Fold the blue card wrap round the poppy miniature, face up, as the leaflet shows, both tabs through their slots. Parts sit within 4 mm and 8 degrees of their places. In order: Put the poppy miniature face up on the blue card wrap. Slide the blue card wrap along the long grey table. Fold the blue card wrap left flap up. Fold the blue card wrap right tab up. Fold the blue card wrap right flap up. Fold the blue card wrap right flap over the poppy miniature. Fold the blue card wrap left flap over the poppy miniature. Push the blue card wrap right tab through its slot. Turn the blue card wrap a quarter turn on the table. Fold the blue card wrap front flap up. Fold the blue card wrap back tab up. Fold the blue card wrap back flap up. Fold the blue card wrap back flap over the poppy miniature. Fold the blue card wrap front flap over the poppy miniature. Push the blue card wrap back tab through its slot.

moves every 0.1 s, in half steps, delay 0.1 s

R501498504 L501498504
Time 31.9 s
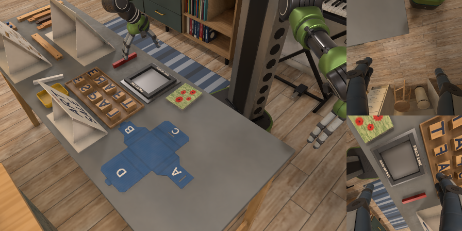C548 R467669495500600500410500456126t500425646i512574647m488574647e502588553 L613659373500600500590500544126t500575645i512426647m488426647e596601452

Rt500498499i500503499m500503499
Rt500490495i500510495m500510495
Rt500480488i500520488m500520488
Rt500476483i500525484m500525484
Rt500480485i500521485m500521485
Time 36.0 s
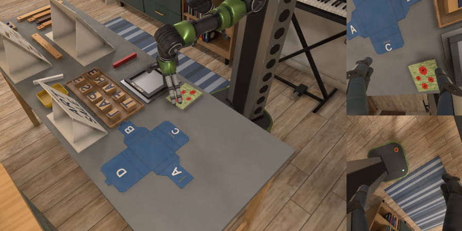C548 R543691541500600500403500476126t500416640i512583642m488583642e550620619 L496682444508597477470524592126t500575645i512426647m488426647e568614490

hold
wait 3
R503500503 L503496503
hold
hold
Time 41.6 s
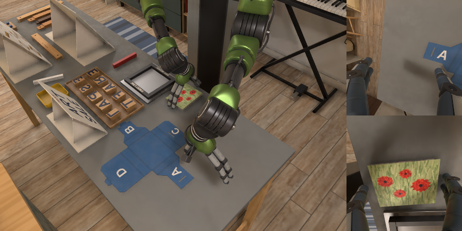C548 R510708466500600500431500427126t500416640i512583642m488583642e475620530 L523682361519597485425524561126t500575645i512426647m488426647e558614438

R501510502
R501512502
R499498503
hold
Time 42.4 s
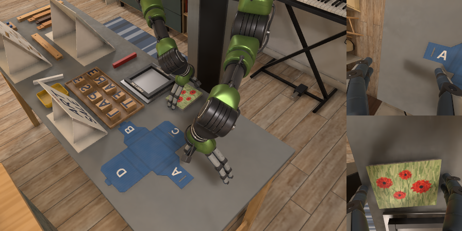C548 R510709466500600500431500427126t500416640i512583641m488583641e475620530 L523682361519597485425524561126t500575645i512426647m488426647e558614438

R500492500t500508505i500491505m500493504
R500488500t500510505i500487505m500489505
R500488500t500510505i500487505
Rt500511502i500489502m500491503
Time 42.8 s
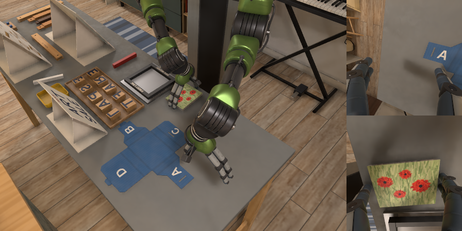C548 R510708466500600500431500427126t500423644i512575645m488576645e475620530 L523682361519597485425524561126t500575645i512426647m488426647e558614438

Rm500492501
Rt500501501i500499501m500493501
Rt500504503i500496502m500496502
Rt500510504i500492503m500494503
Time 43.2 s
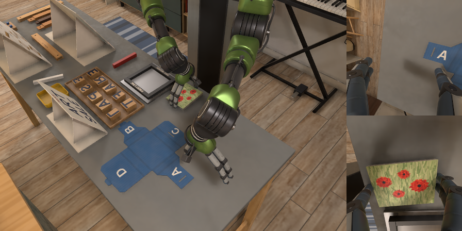C548 R510708466500600500431500427126t500426644i512571646m488570646e475620530 L523682361519597485425524561126t500575645i512426647m488426647e558614438

Rt500516504i500489503m500492503
Rt500515504m500490503
Ri500489503
Ri500488503m500489503
hold
R501494502
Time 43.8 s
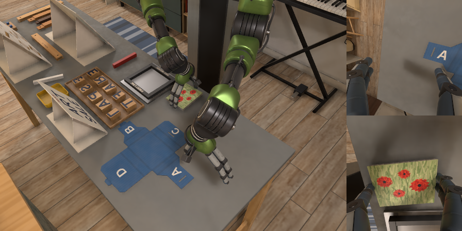C548 R510708466500600500431500427126t500428645i512571646m488571646e475620530 L523682361519597485425524561126t500575645i512426647m488426647e558614438

R501474502
R500450500500502500500
R496432491500508500500
R492430475499518503500
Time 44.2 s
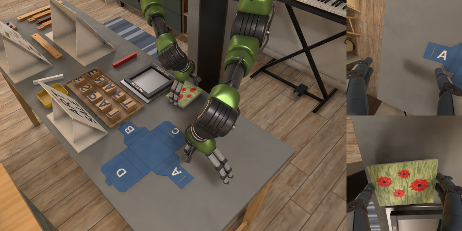C548 R510702465500600500431500428126t500428645i512571646m488571646e475620531 L523682361519597485425524561126t500575645i512426647m488426647e558614438

R489452455498530505500
R485480441497538508500
R482500434497542508500
R480508433497544508500
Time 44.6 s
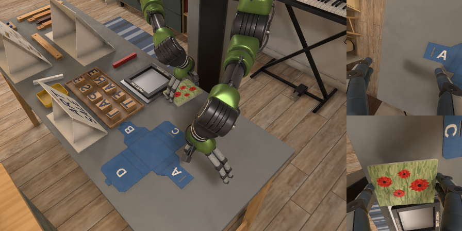C548 R508695457497600499419497441126t500428645i512571646m488571646e475620530 L523682361519597485425524561126t500575645i512426647m488426647e558614438

R479506431496546506500
R478506433496546506500
R476504434497546503500
R474502435497546503500
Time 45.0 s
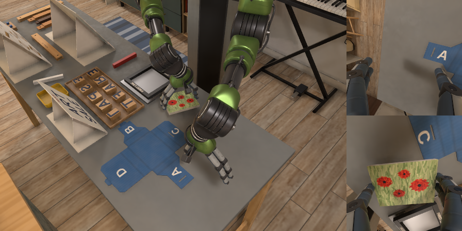C548 R504697445493600499406493466126t500428645i512571646m488571646e477620523 L523682361519597485425524561126t500575645i512426647m488426647e558614438

R472502436497544503500
R472500436497544503500
R470498436496546501500
R469498437496546501500
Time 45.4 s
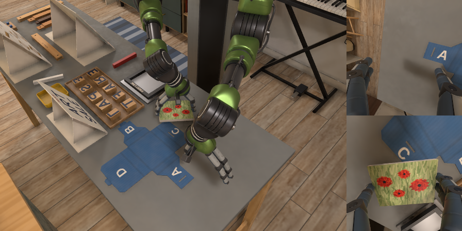C548 R500697433491600500401491493126t500428645i512571646m488571646e478620516 L523682361519597485425524561126t500575645i512426647m488426647e558614438

R467496440497546499500
R466496440497544499500
R465494439497544497500
R463494439497546497500
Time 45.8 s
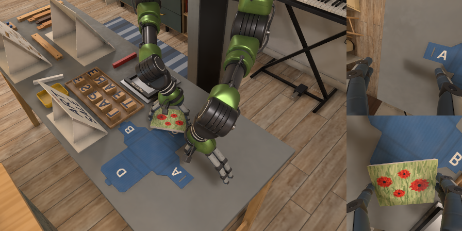C548 R494697422492600502402492520126t500428645i512571646m488571646e477619510 L523682361519597485425524561126t500575645i512426647m488426647e558614438

R461490440497546497500
R459490441497546497500
R459488441496544495500
R457488440496544495500
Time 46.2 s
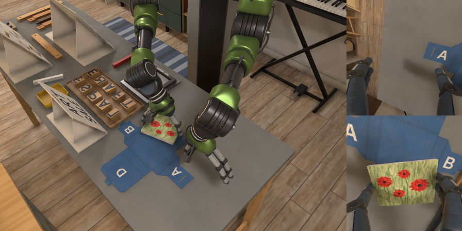C548 R487696411495600502412494547126t500428645i512571646m488571646e476618503 L523682361519597485425524561126t500575645i512426647m488426647e558614438

R456488442495544493500
R456492444495542493500
R466514458496534495500
R476536473497522497500
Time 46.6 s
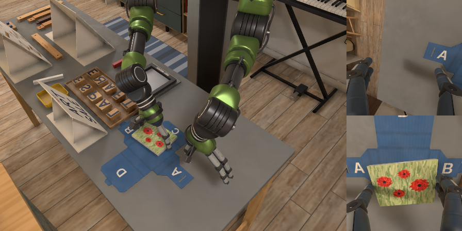C548 R480695401499600501427499568126t500428645i512571646m488571646e474616496 L523682361519597485425524561126t500575645i512426647m488426647e558614438

R489534489497512499500
R495518498
R498504501
hold
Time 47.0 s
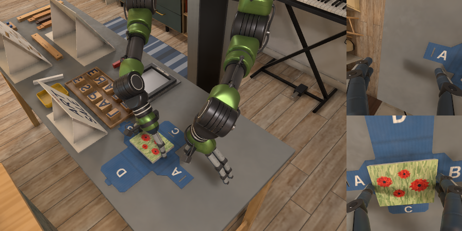C548 R478700398500600500432500573126t500428645i512571646m488571646e473614492 L523682361519597485425524562126t500575645i512426647m488426647e558614438

hold
R498508501
R494520502
R493528503
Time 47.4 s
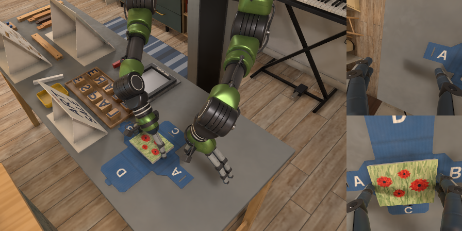C548 R477701398500600500432500573126t500428645i512571646m488571646e473614492 L523682361519597485425524561126t500575645i512426647m488426647e558614438

R493528503
R496524501
R498516501
R501510502
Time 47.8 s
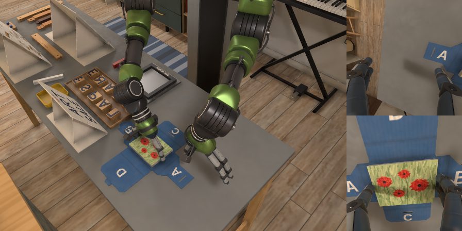C548 R476706398500600500432500573126t500428645i512571646m488571646e473613489 L523682361519597485425524561126t500575645i512426647m488426647e558614438

R501508502
hold
hold
hold
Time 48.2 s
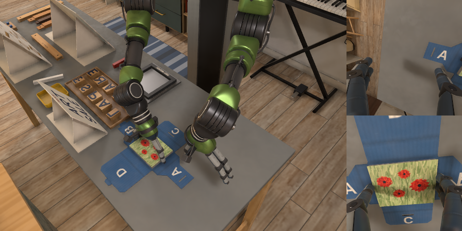C548 R476707398500600500432500573126t500427645i512571646m488572646e472612488 L523682361519597485425524561126t500575645i512426647m488426647e558614438

Rt500510503i500491502m500492502
Rt500503501i500497501m500498501
Rt500499500i500501500m500501500
Rt500498500i500502500m500502500
Rt500497500i500503500m500503500
Rt500496499i500504499m500504499
Rt500495498i500505498m500505498
hold
Rt500498499m500502499
R499500503i500501500
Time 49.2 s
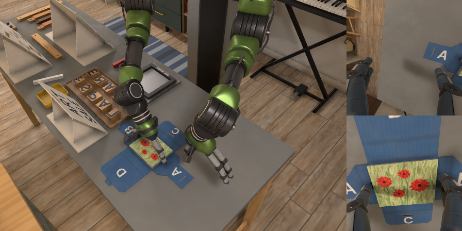C548 R476707398500600500432500573126t500421643i512577645m488578645e472612488 L523682361519597485425524561126t500575645i512426647m488426647e558614438

R499504503
R499506503
R501506502
R501504502
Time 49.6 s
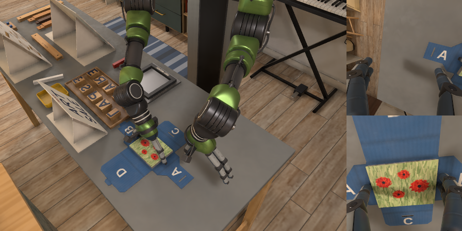C548 R476708398500600500432500573126t500421643i512579644m488578644e472612487 L523682361519597485425524561126t500575645i512426647m488426647e558614438

Ri500499500
hold
hold
R505504502i500498501m500499501 L519506494
R513504501 L538514487
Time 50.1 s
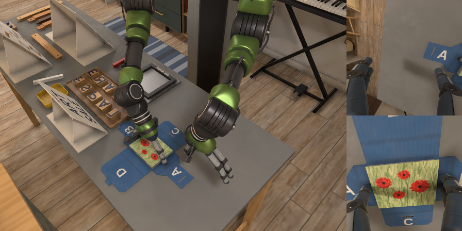C548 R476708398500600500432500573126t500421643i512579644m488579644e472612487 L523682361519597485425524562126t500575645i512426647m488426647e558614438

R531504496m500498501 L556522478
R547504494i500497501 L563526475
R563504490i500496501m500496501 L567526473
R571504489 L569526473
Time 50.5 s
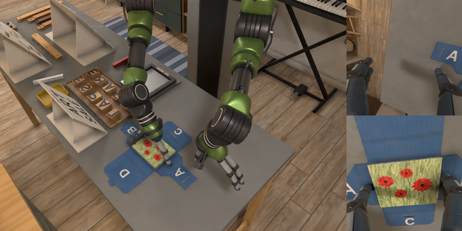C548 R481708396500600500432500573126t500421643i512579644m488580644e474611486 L532686357518597485425524562126t500575645i512426647m488426647e560614436

R574504490i500496502m500496502 L569526473
R569504490t500501501i500500501m500498501 L568526475
R557504492t500505502i500498501m500496502 L560522478
R543502496t500510504i500494502m500492503 L549518483
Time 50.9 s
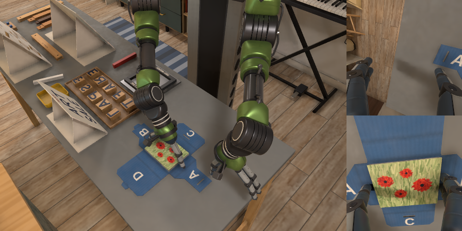C548 R493708394500600500432500573126t500421643i512579644m488580644e478610482 L544691352518597485425524562126t500575645i512426647m488426647e563613433

R526498500t500508503 L532510487
R512488504t500505502i500495502m500494503
R506464509502502499500t500501500m500497501
R504442511503502503500t500499499i500500501m500500501 L500498504
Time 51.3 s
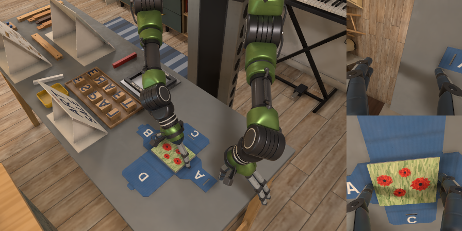C548 R498707393500600500432500574126t500427646i512575645m488575646e480609481 L550693350518597485425524562126t500575645i512426647m488426647e565612430

R511436523510510509500t500495498i500503499m500503499
R519446538519516514500t500495498i500504499m500504498
R521462543521520515500
R519472538519518514500t500498499
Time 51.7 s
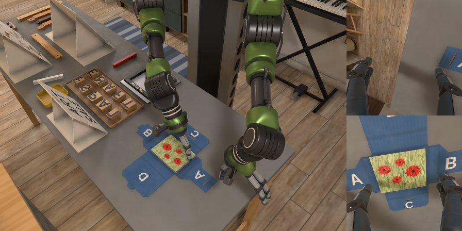C548 R500697397495600507437492577126t500422644i512577645m488577645e481612488 L550693350519597485425524561126t500575645i512426647m488426647e565612430

R512484525513512510500
hold
hold
hold
